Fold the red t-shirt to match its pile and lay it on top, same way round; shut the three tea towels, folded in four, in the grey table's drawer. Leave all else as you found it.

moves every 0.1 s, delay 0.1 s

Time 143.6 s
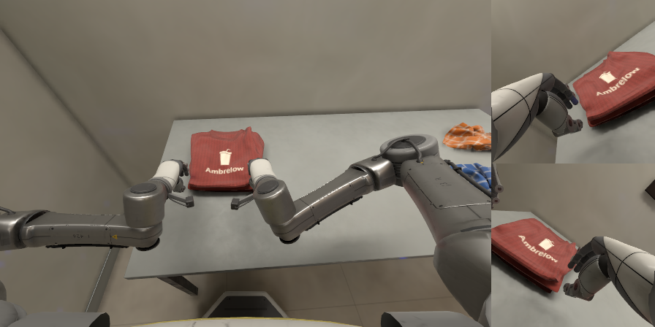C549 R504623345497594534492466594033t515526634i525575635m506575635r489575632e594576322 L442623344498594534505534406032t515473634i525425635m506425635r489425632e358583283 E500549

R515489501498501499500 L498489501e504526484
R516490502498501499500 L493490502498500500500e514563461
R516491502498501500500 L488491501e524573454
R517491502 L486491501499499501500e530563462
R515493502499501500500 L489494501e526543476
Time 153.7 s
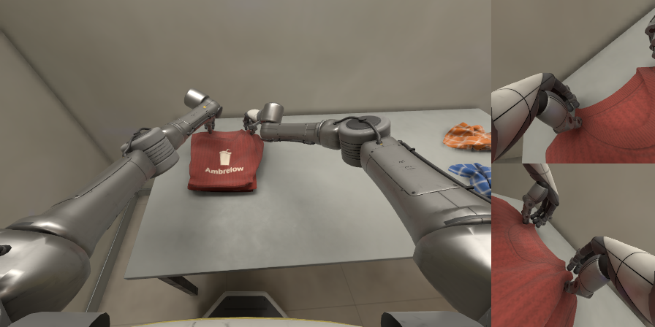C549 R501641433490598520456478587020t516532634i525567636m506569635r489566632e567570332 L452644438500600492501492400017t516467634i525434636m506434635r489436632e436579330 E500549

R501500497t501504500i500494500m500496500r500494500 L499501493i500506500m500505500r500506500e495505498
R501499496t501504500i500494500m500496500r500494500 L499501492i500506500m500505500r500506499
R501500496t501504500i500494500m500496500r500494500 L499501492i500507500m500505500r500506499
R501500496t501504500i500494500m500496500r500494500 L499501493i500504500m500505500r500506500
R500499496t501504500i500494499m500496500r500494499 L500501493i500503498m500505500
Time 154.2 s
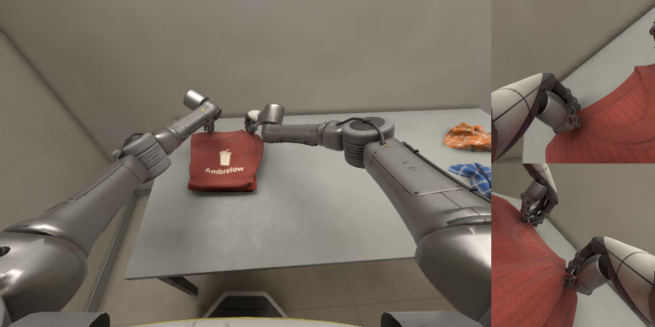C549 R502642431490598520456478587008t516537634i525559636m506563635r489558632e568570331 L452644437500600493501493400011t516468634i525439637m506442636r489445631e431582329 E500549

R501499496t501504500i500493499m500495500r500495499 L500501493m500505500r500503500
Rt501504500m500495500 Lt500498500i500503499
Rt501505500i499495499m500495500 Lt501491498i499509498m500501499
Rt501506500m500495500 Lt501490498m500501498
Rt501507500m500495500 Lt501490498i498507498m500501499
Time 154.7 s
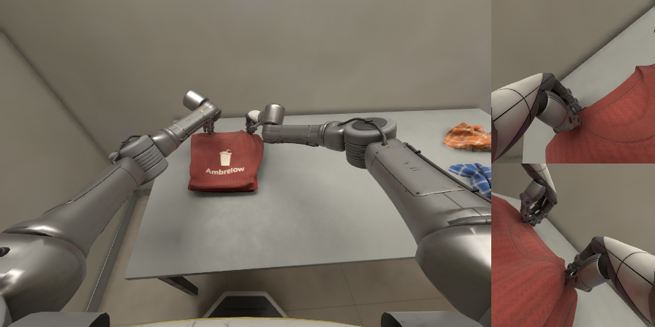C549 R502642431490598520456478587000t517540635i526555636m506556636r489552631e569571331 L452644436500600492501492400000t516463633i525446635m506447635r489448631e429583328 E500549

R500500498t501505499i499497499m500499499 Lt501491498i499505499m500502499
Rt502515495i497491497m500496498 Lt500491497i499505498m500503499
Rt503524490i496485494m500493496 Lt500491497i499505498
Rt504531487i495481492m499490496 Lt500490497i499505498m499504498
Rt504530487 Lt500490496
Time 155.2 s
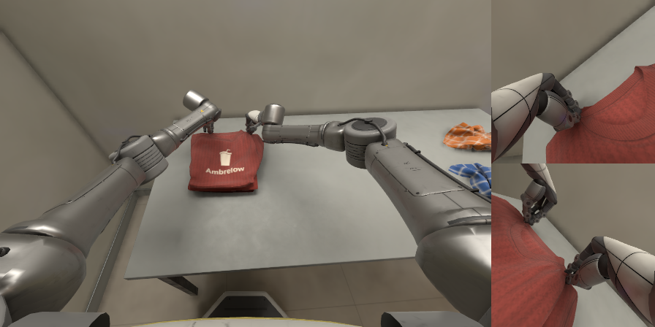C549 R502642431490598520456478587000t517543635i526555636m506552635r489552631e569571331 L452645436500600492501492400000t517459633i524450634m506447635r489448631e429583328 E500549

Rt504529487 Lt501488496i498506498m500504498
Rt503529487m500497498 Lt501487495i498507497m500504498
Rt503529487 Lt501487495i498508496m500504498
R500500497t503529487 Lt501485495i498509496m499505498
Rt503529488 Lt501485494
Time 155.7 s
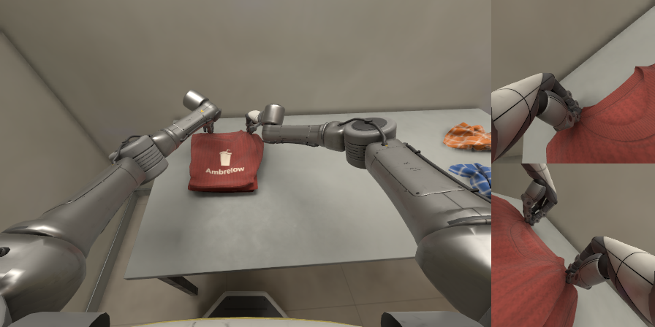C549 R502642431490598520456478587000t517544635i524556636m506549633r489552631e569571331 L452645436500600492501492400000t517457632i525449634m506449634r489448631e429583328 E500549

Rt503529488 Lt501484494i497510496m500505498
Rt503529488 Lt501483494i496512495
Rt503528487 Lt501482493i496513494m500504498
Rt503528487 L500500497t502480492i497514494m499505498
Rt503528487 Lt502479491i499515493
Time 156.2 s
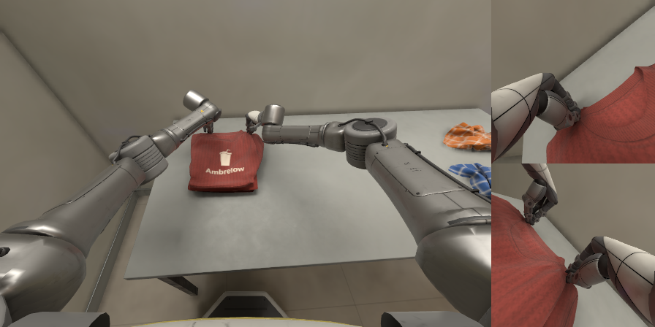C549 R502642431490598520456478587000t517544635i524556636m506549633r489552631e569571331 L452645436500600492501492400000t517457633i522448635m506452633r489448631e429583328 E500549

Rt503528487 Lt502479491
Rt503528487 Lt502480491
Rt503528488 Lt502480492
R500499498t503529488 Lt502480492
R500496497t503529488 L500497496501500500500t502480492
R501493496500501500500t503528487 L500494494t502480491
R501489495499502499500t503528487 L500489493502500500500t502480491
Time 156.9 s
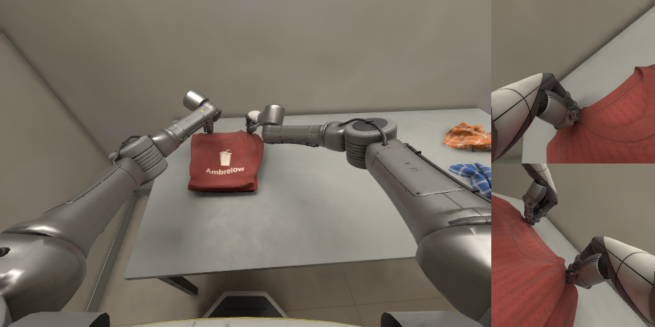C549 R502641430490598520456478587000t517544635i524556636m506549633r489552631e571570331 L452644435500600493501493400000t518456633i522447635m505453634r489448631e427584327 E500549

R500485493499503499500t503528487 L500485492504500500500t502480492
R500484492499503500500t503528488 L501484491504500500500t502480492
R501485493499502500500t503528488 L500485492503500500500t502480492
R501490495t503528488 L501490495t502480491
Rt503528488 Lt502480491
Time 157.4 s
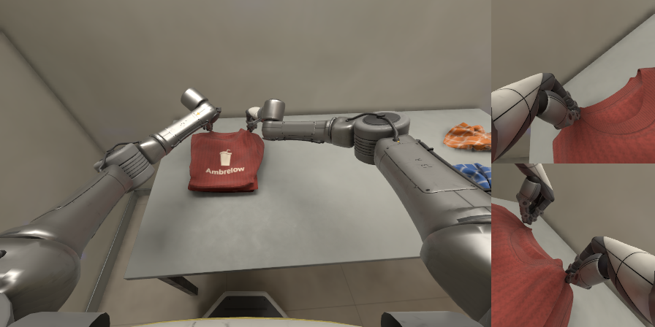C549 R502634428492598519460480589000t517544635i524556636m506549633r489552631e574566331 L452637432500600499501499400000t518456633i522447635m505453634r489448631e418587325 E500549

Rt503528488 Lt502480491i499513494m501500498r500496500
R500499499t503528488 Lt504482492i500512494m501499498
R500498498t503528488 Lt502491496i501507496m500498499
Rt503528488 Lt500501500i501502499m500497501
Rt503528488 Lt499505501i499500500m500497502
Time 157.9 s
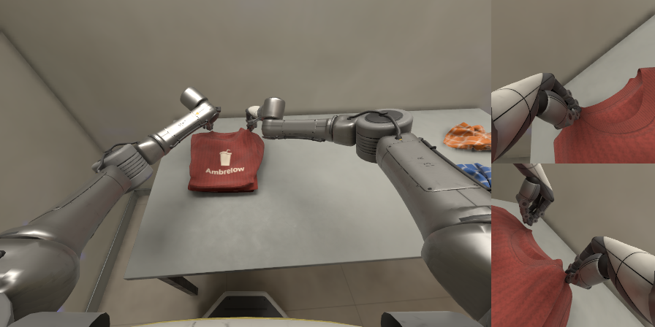C549 R502634427492598518460480589000t517544635i524556636m506549633r489552631e574566331 L452637432500600498501498400000t518454632i525446635m506449633r489445631e418587325 E500549

Rt503528488
R500497497t503528488 L500497498t499506501i501496501m500494502r500496501
R500493495500501500500t503528488 L499495498t498513501i502483502m500484501r500490500
R500488492500503500500t503528488 L498493497t497519500i501478501m500477500r500479500
R500485490499503500500t503528488 L498491497t497516500i500480499m500484499r500483500
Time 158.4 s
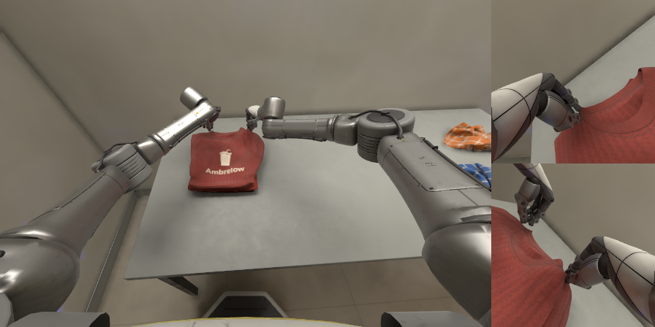C549 R503632426492598518461480590000t517544635i524556636m506549633r489552631e576565331 L452636432500600499501499400015t516467634i526435637m506436636r489437632e418587324 E500549

R500484489499503499500t503529487 L497490497i499489499m500488500r500489500
R500483490499503499500t503529487 L497490498r500494500
R499483490498503500500t503528488 L497491498
R499483490498503500500t503528488 L498490498t500500501m500499500
R500483489499504499500t503528487 L498490497
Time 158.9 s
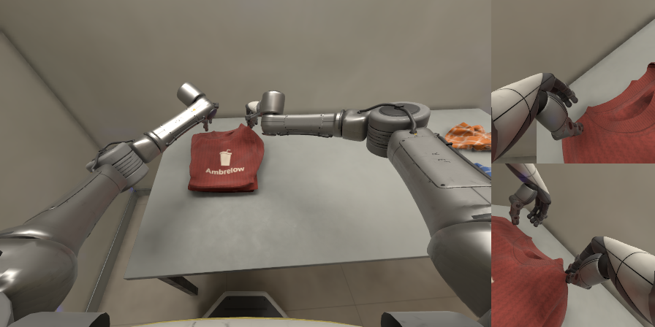C549 R502624422493598517467482593000t517544635i524556636m506549633r489552631e580560331 L451632432500600499501499400044t514480634i525420636m506420636r489420632e415586325 E500549

R500483489499504499500t503528487 L498490497
R500483490499503499500t503529488e501487501 L498491497
R500483491499503500500t503529488e500486502 L498490498
R500486491499503500500t503529488e499489502 L498492498499500500500
R500489493t503528487e498493502 L498494498
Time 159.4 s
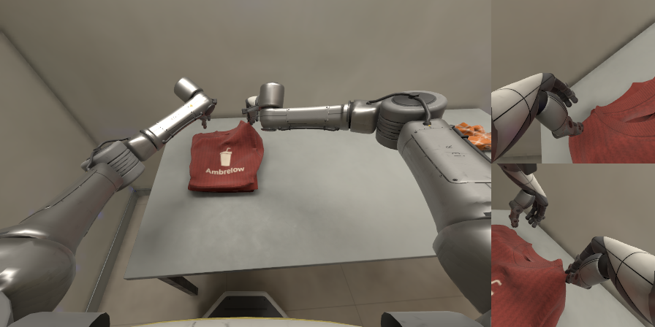C549 R502616417495599516473483595000t517544635i524556636m506549633r489552631e582553331 L449627431500600498501498400043t514479634i525420636m506420636r489420632e414584325 E500549

R501494496499501499500t503528487e497498501 L499496498
Rt503528487
Rt503528487
Rt503528488
Rt503529488
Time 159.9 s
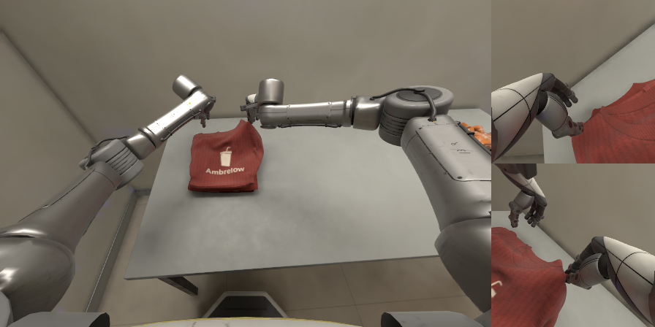C549 R502614416496599515474485595000t517544635i524556636m506549633r489552631e583553331 L449626431500600498501498400043t514479634i525420636m506420636r489420632e413584325 E500549

Rt503529488
Rt503528487
R500498499t503528487 L500498498
Rt503528487
Rt503528488
Rt503528488
Rt503528488
R500497497t503528488 L500498498
R500494495500501500500t503528488 L500497497
R499490493t503528487 L500495495
R498486490500502500500t503528487 L499493494501500500500
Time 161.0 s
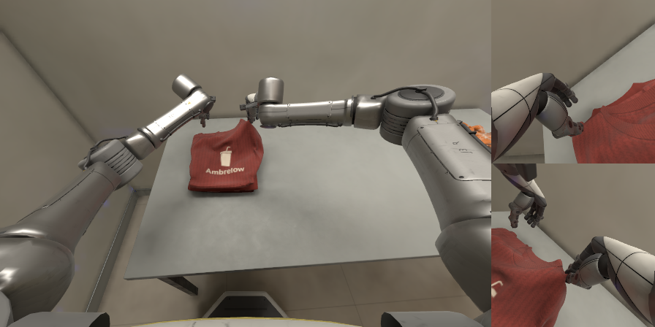C549 R502612414496599515475485596000t517544635i524556636m506549633r489552631e583552331 L449625430500600498501498400043t514479634i525420636m506420636r489420632e412584325 E500549

R498484487500503500500t503529488 L498492494
R498483486500503500500t503529488 L497491493
R498483486500503500500t503529488 L498491493
R498483486500503500500t503528487 L499491494501500500500
R498483486499503500500t503528487 L499491494
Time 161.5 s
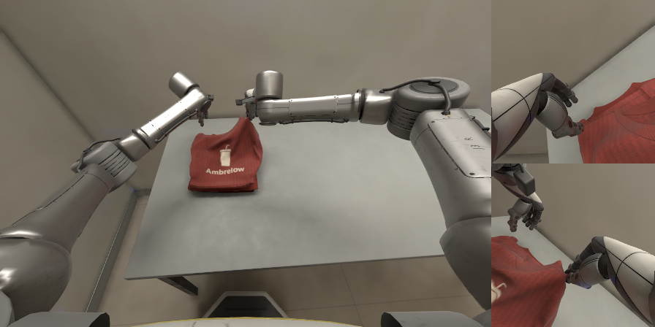C549 R501603408497599516480484597000t517544635i524556636m506549633r489552631e585547330 L448621428500600499501499400043t514479634i525420636m506420636r489420632e409584323 E500549

R497483486499503500500t503528487e499488501 L497492493e500500501
R497483486500503500500t503528487e499488500 L497492493e496498500
R498484485500503500500t503529488 L498491493e495497500
R499484485500503500500t503529488 L499490493e496497499
R499484486499503500500t503529488 L498491493500500500500
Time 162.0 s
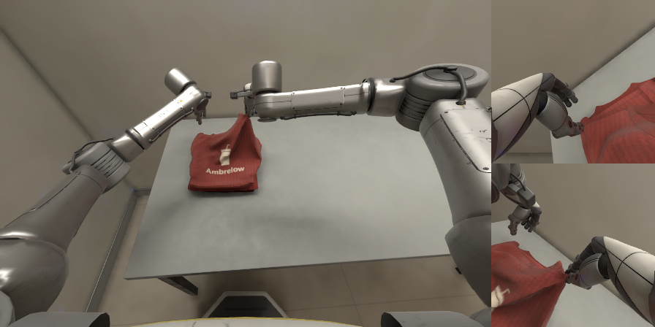C549 R500595401497599516486484598000t517544635i524556636m506549633r489552631e587541330 L447617425500600500501500400043t514479634i525420636m506420636r489420632e405584322 E500549

R498484485499503499500t503528487 L498491494
R498484485500503499500t503528487 L498491494
R498484485500503500500t503528487 L498490493
R499484485500503500500t503529487 L498490492
R499485486500503500500t503529488 L498491493
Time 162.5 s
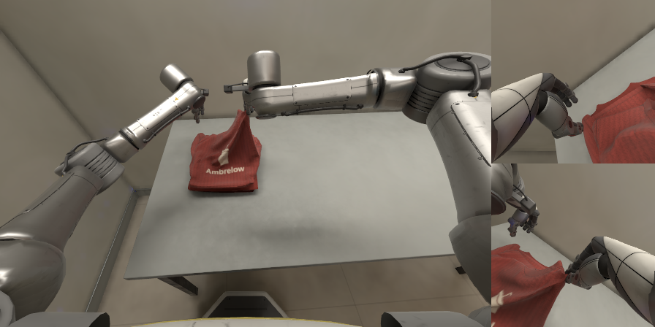C549 R499587394498599516491484598000t517544635i524556636m506549633r489552631e587537330 L445613422500600500501500400043t514479634i525420636m506420636r489420632e402583321 E500549

R499488488t503529488 L499493495
R500492492499501500500t503529487 L500495497
R501496496t503528487 L500497498
Rt503528487
Rt503528487
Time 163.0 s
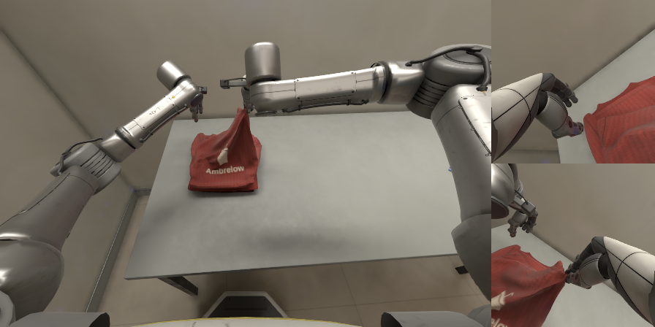C549 R498584390499599515493485599000t517544635i524556636m506549633r489552631e587535329 L445611421500600500501500400043t514479634i525420636m506420636r489420632e401583321 E500549

Rt503529488
Rt503529488
Rt503529488
Rt503528487
Rt503528487
Rt503528487
Rt503529487
Rt503529488
Rt503529488 L501499498m500499500r500499500
Rt503529487 L505500498500503500500t500502500i500498500m500497500r500497500
Rt503528487 L509502498500506500500
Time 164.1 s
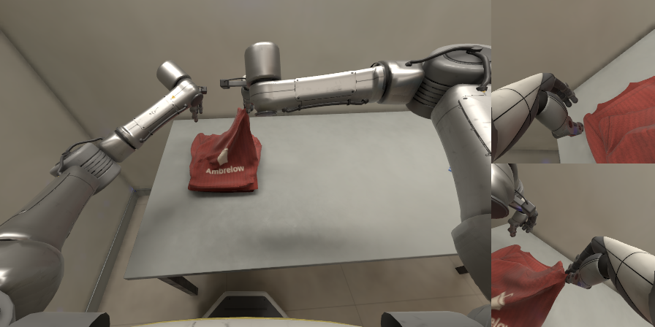C549 R498584390499599515493485599000t517544635i524556636m506549633r489552631e587534330 L445611420500600500501500400044t514479635i525419636m506419636r489419632e401583321 E500549

Rt503528487 L513504497499510500500
Rt503528487 L517507497499513500500
Rt503529488 L518508497498514500500
Rt503529488 L518508496498515500500
Rt503529488 L517508496499515500500
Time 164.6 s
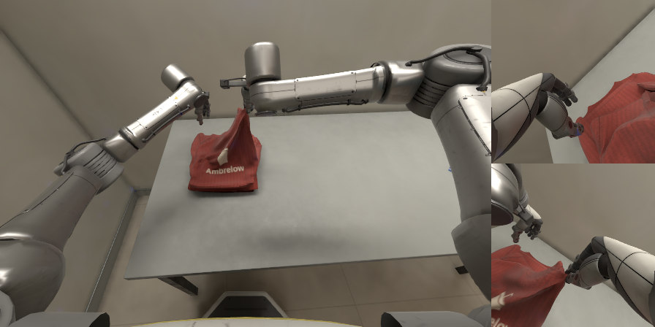C549 R498584390499599515493485599000t517544635i524556636m506549633r489552631e587534330 L453615420499600497480497402047t513481634i525418636m506417636r489417632e403583322 E500549

Rt503528487 L517510495499514500500
Rt503528487 L516510495498513500500
Rt503528487 L516511495498513501500
Rt503529487 L516511495498511501500
Rt503529488 L516512494498510501500
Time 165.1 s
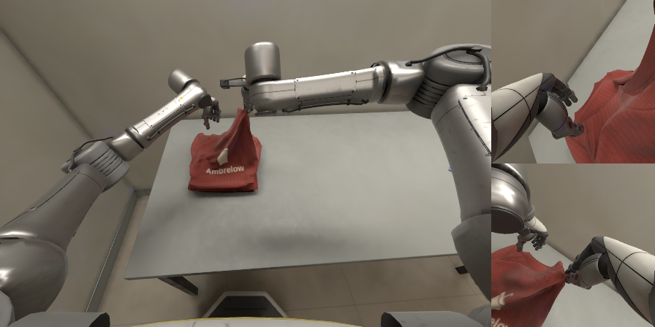C549 R498584390499599515493485599000t517544635i524556636m506549633r489552631e587534329 L462621417497600494455494411047t513481634i525418636m506417636r489417632e407583323 E500549

Rt503529488 L515512494497509501500
Rt503529487 L514512494497509502500
Rt503528487 L511511495498507502500
Rt503528487 L509508495499505501500
Rt503528487 L505503497499503500500
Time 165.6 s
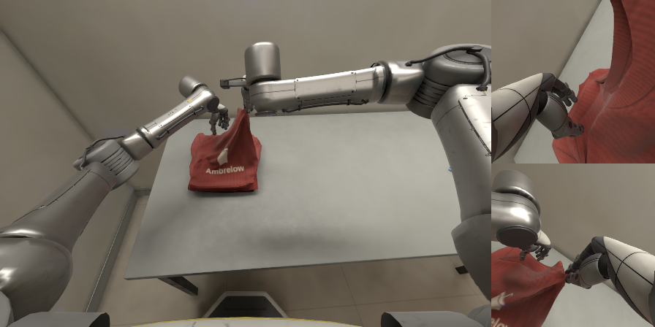C549 R498584390499599515493485599000t517544635i524556636m506549633r489552631e587534329 L468628415493599491443488419047t513481634i525418636m506417636r489417632e412584325 E500549

Rt503529488 L501500498
Rt503529488
Rt503529488
Rt503528487 Lt501497500i500503500m500502500r500502500
Rt503528487 L497499500500497500500t500496499i500503499m500501499r500503500
Rt503528487 L493500502500495500500t501489498i499507499m500503499
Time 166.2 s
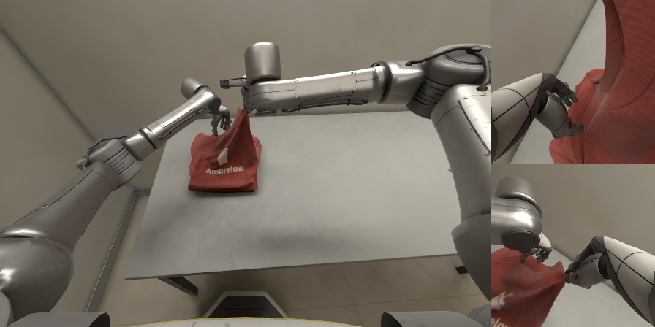C549 R498584390499599515493485599000t517544635i524556636m506549633r489552631e587534329 L469628415493599490442488420045t514479634i525419636m506418636r489418632e412584325 E500549

Rt503529488 L488501504501492500500t500499500i500501500m500503500
Rt503529488 L486503504501490500500t500496500i500503500m500502500
Rt503529488 L486504504500489500500t499504500i500498500
Rt503528487 L488504504500488500500t499503500
Rt503528487 L491505503500488500500
